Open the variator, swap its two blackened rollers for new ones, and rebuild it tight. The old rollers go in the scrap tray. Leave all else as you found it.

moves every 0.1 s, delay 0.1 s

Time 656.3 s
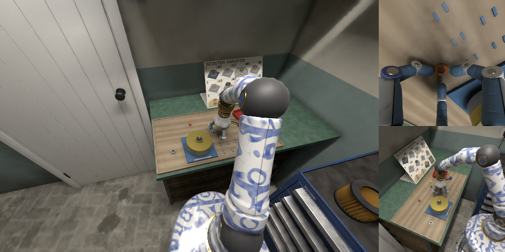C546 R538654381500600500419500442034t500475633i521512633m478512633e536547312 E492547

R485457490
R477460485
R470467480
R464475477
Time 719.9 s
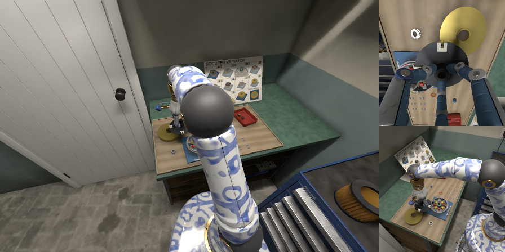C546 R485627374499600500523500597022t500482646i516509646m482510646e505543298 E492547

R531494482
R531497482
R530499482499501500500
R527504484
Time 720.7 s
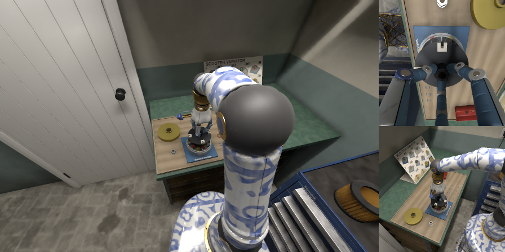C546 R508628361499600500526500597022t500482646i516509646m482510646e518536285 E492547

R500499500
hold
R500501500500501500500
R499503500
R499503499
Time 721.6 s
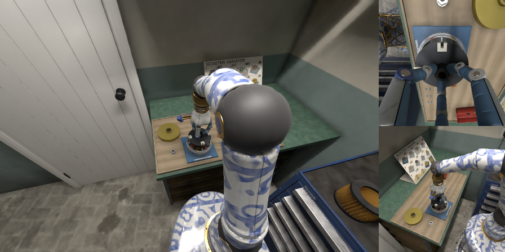C546 R507630361500600500527500596022t500482646i516509646m482510646e518536286 E492547

R500504499
R500504500
R500504500
R500503500
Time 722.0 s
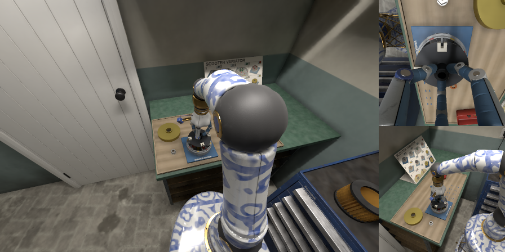C546 R507633361500600500527500596022t500482646i516509646m482510646e517536287 E492547

R500503500
R500504500
R500504500
R500504499
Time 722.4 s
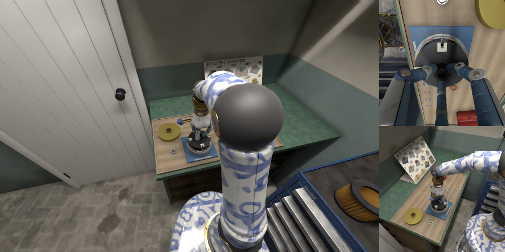C546 R507635361500600500527500596022t500482646i516509646m482510646e517537288 E492547

R500503499
R500502500
hold
Rm523488486
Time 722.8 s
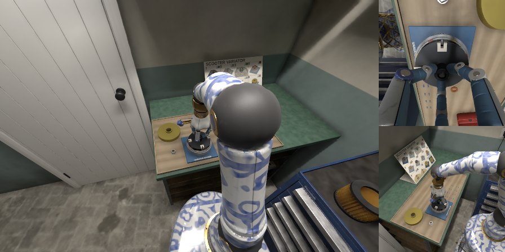C546 R507637361500600500527500596022t500482646i516509646m482510646e516537289 E492547

hold
hold
R500500500
R500502499500501500500
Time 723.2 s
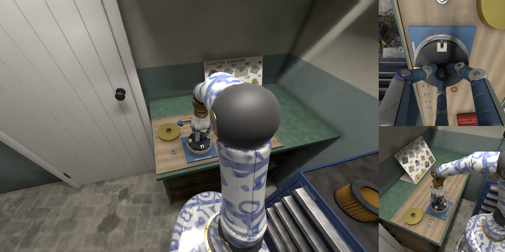C546 R507637361500600500527500596022t500482646i516509646m483510646e516537289 E492547

R500503499
R500503500
R500502500500497500500
R500500500500496500500
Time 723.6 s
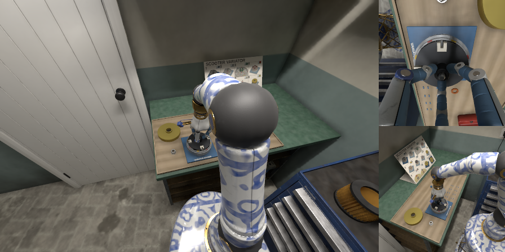C546 R507639361500600500527500596022t500482646i516509646m483510646e516537289 E492547

R500499500500497500500
R500499500500499500500
R500499500500504500500
R500499500500508500500
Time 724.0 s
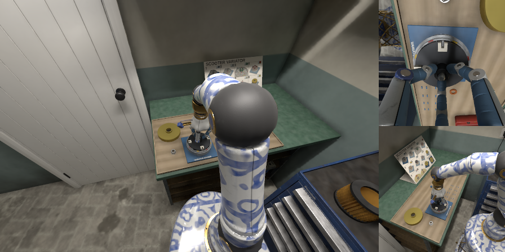C546 R507639361500600500524500597022t500482646i516509646m482510646e516537290 E492547

R500499500500506500500
hold
R500499499500498500500
R500499499500496500500
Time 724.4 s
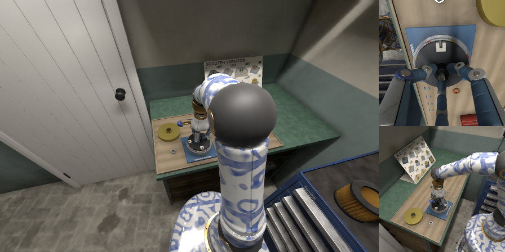C546 R507639361500600500531500595022t500482646i516509646m483510646e515537290 E492547

R500500500
R500501500
R500503500
R500504500
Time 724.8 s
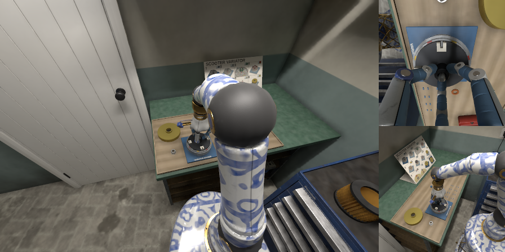C546 R507640361500600500528500596022t500482646i516509646m483510646e515537290 E492547

hold
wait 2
R500500500t500509496i488494494m512493494
Rt500499500i499500500m501500500
Ri501500500m499500500
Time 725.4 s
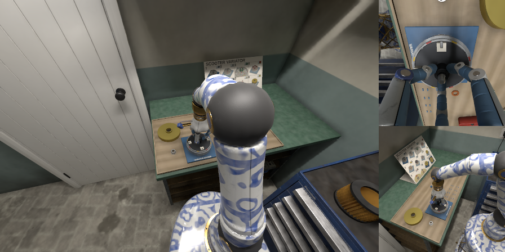C546 R507641361500600500528500596022t500482646i516509646m482510646e515538290 E492547

Rt500499500i501501500m499501500
Rt500499500i501501500m499501500
Rt500498500i502501500m498501500
Rt500495500i505503500m496502500
Rt500495500
Ri503502500m498501500
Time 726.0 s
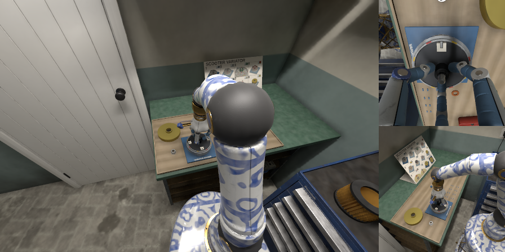C546 R507641361500600500528500596033t500476646i521512647m478513646e515538290 E492547

hold
R501493500
R501481500
R500472500
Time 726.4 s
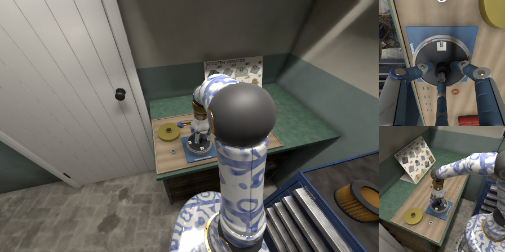C546 R507638361500600500528500596037t500474646i523513647m477513646e515537290 E492547

R501471500
R501478501
R501490501
R500498500
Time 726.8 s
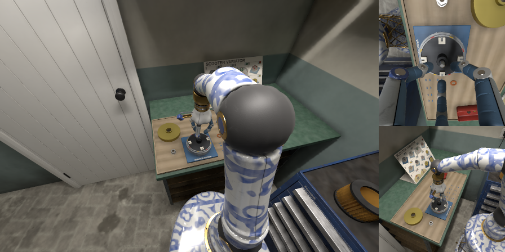C546 R508628361500600500528500596037t500474646i523513647m477513646e518536286 E492547

hold
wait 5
Rt500497501i503502501m498501501
Rt500484504i514508504m486508504
Rt500464504i531518504m469518504
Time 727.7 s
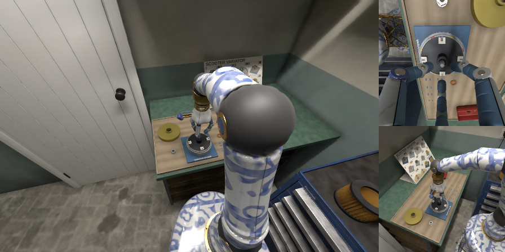C546 R508628361500600500528500596038t500473647i523513647m477513647e519536286 E492547

Rt500456501i541524500m459524500
Rt500462496i535520496m465520496
Rt500478495
Rt500490497
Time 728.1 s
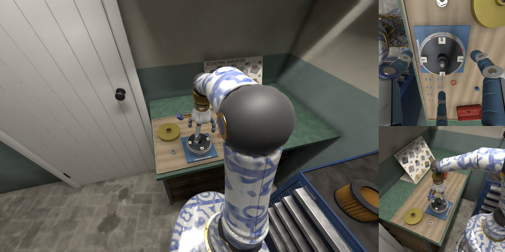C546 R508628361500600500528500596129t500428650i563536650m437536650e519536286 E492547

hold
hold
hold
R486499509t500510500i495497500m505497500e488504506
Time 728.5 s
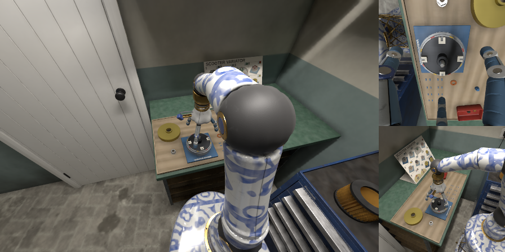C546 R508628361500600500528500596142t500418647i571541647m429541647e519536286 E492547

R471497517t500513500i490495500m510495500
R460499523500500499500t500511500i491495500m510495500
R456502526t500508499i492495499m509495499
R453506528t500506500i492495499m509495499
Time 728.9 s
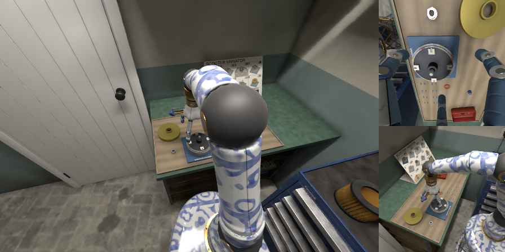C546 R497627367500600499528500596126t500430647i562536647m438536647e511539291 E492547

R453508529t500505500i491495500m509494500
R454511528t500505500i490495500m510494500
R456515526t500506500i490494500m511494500
R465519521t500507500i490494500m510494500
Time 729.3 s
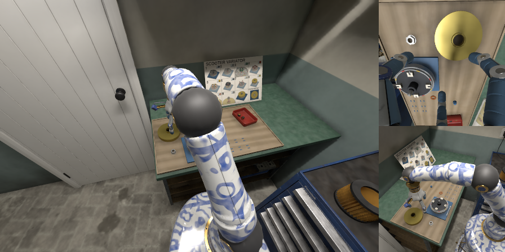C546 R476630379501600499528501596105t500437647i552530647m449529647e498548304 E492547

R477520514t500508500i490494500m510494499
R489513507t500508500i490494496m510494494
Rt500508500i490494492m510494491
Rt500508500i490494488m511494488
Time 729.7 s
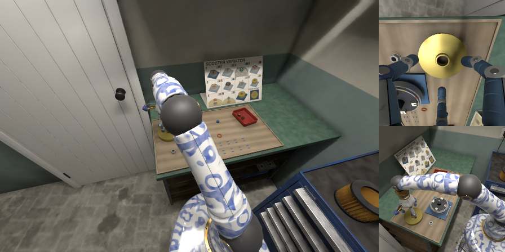C546 R465638385501600499528501596079t500446647i539523646m462522645e492557311 E492547

Rt500510497i493496492m504498494
R500500500501500500500t500512492i496498494m504498495
Rt500512489i497499497
Rt500510492i499500499m501499499
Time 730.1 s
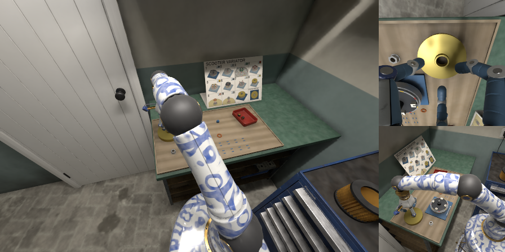C546 R465638385500600500528500596055t500459643i529516635m471517635e492557310 E492547

Rt500513497i488493493m512493493
Rt500497503i499499500m501500500
Rt500498499i502501500
R501502500t500498496
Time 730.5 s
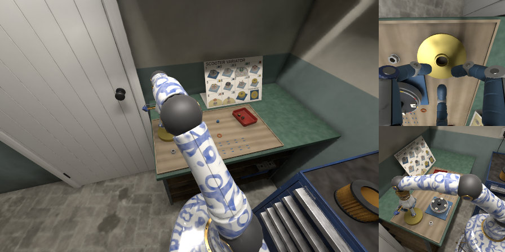C546 R465638385500600500528500596036t500471637i521513630m479513630e492556310 E492547

R501514500m497501501
R501527500t500501497
R500531500
R500528499
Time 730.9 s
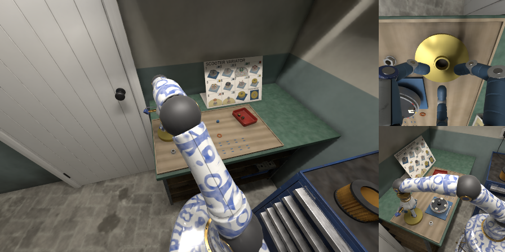C546 R465644385501600500528500596046t500469633i527516632m474515633e491558311 E492547

R501519499
R501511500t500501500i498499500m503498500
R500506500t500503500i496498500m505497500
R500503500
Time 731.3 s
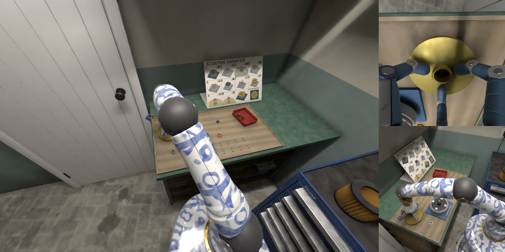C546 R465653385500600500528500596045t500469632i527516632m474515633e490560313 E492547

R500501500t500503500i496497500m505497499
Rt500506500i496497500m500500499
Ri496497500
Ri501500500
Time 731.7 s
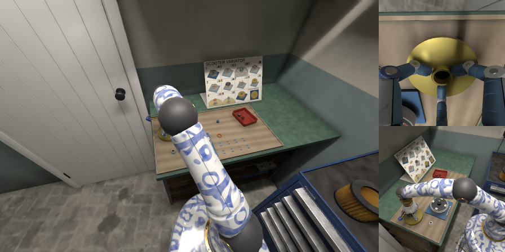C546 R465654385500600500528500596036t500474632i523513633m477513633e489561313 E492547

Rt500504497i492495495m510494495
Rt500514491i479488484m523487484
Rt500521484i470483473m531483473
Rt500519488i474486479m527485479
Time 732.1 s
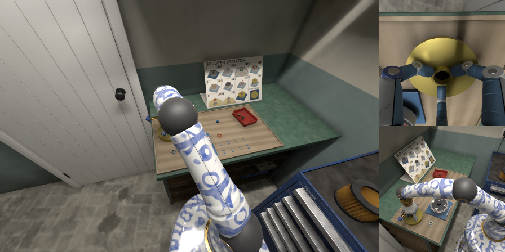C546 R465654385500600500528500596032t500476632i521512632m478512631e489561313 E492547

Rt500517489i475487481m525486481
R500498500
R501488500i475487480
R503476499
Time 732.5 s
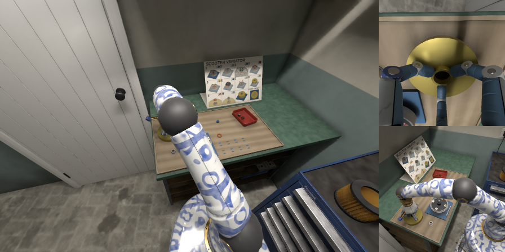C546 R465654385500600500528500596032t500477632i521512632m479512632e489561313 E492547

R509465494
R517460490t500520486i472486477m528485477
R525463485t500522484i470484473m530483473
R532468481t500524481i468483468m532482468
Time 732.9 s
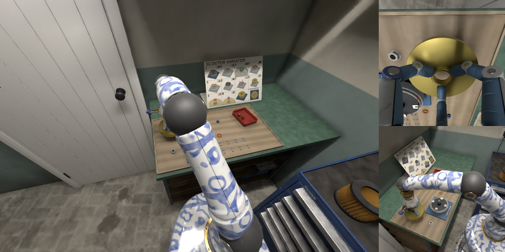C546 R471639382500600501528499596032t500477632i521512632m478512632e494554308 E492547

R536473479499500500500
R539478477i468483469
R541485476
R543490475
